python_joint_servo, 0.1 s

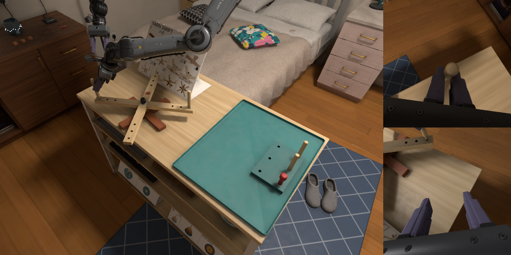R joints 38 88 -85 117 -11 -6 -115, 387 -363 186, 49 37 -79, 60 -80 0, 56. L joints 42 -1 -67 63 -25 -45 -122, 558 -165 145, 48 -37 -80, -62 -78 0, 15. Torso joints 589. Base. Camera 948 739 825, -52 -44 -74, -64 76 0
right.servo_j([0.666, 1.541, -1.481, 2.039, -0.188, -0.112, -2.016])
right.gripper.move(0.056)
left.servo_j([0.733, -0.025, -1.178, 1.103, -0.437, -0.784, -2.126])
left.gripper.move(0.015)
torso.move(0.589)
base.move(0.000, 0.000, 0.000)

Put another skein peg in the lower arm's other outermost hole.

right.servo_j([0.666, 1.541, -1.480, 2.039, -0.189, -0.111, -2.015])
left.servo_j([0.733, -0.028, -1.185, 1.094, -0.427, -0.775, -2.130])
left.gripper.move(0.000)
